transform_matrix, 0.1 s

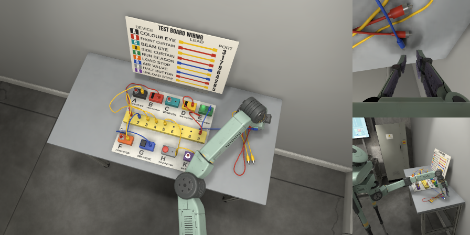R 930 -4 917, 26 -34 -90, 96 18 21, 24. Base. Camera 437 179 2020, 31 15 -94, 42 -91 -1
matrix: -0.087 0.962 0.258 0.930 0.923 0.176 -0.343 -0.004 -0.376 0.208 -0.903 0.917; gripper: 0.024
base: 0.000 0.000 0.000

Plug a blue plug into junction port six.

matrix: -0.122 0.957 0.262 0.927 0.926 0.205 -0.316 -0.003 -0.357 0.204 -0.912 0.919
